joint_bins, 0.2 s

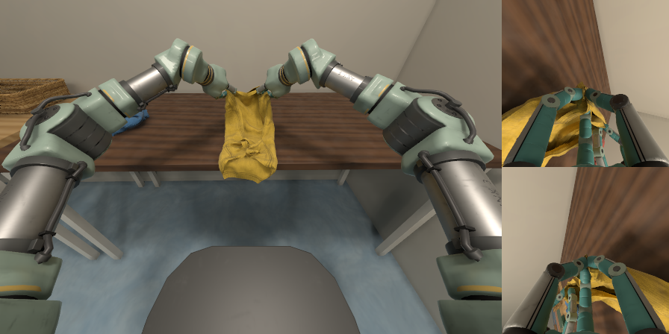R joints 102 20 -82 67 -130 60 39, 779 -56 944, 80 33 -49, -57 17 -81, 1, tips 0 -3 146, 6 6 148, -12 7 144. L joints 100 23 -78 69 -133 63 36, 778 85 944, 81 -31 -50, 56 17 81, 4, tips 0 8 147, 9 -6 147, -9 -5 146. Torso joints 89. Base. Head 0 40. Camera 111 0 1132, 76 0 -65, 0 -100 0

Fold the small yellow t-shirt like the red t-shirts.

121 120 131 109 130 114 120 79 128 128 128 128 128 128 128 128 128 122 120 131 109 129 114 122 77 128 128 128 128 128 128 128 128 128 128 128 128 128 128 128
